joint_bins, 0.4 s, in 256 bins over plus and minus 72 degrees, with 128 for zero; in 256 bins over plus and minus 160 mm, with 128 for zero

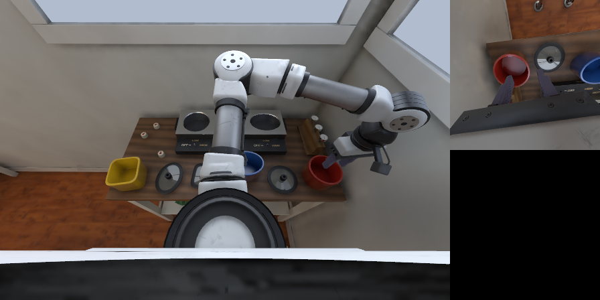R joints -3 103 86 117 77 88 59, 475 -362 1011, 0 0 -100, -11 99 0, 49. Torso joints 677. Base. Head 0 57. Camera 240 0 1455, 54 0 -84, 0 -100 0

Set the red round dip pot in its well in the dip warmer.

125 120 141 127 140 120 129 82 128 128 128 128 128 128
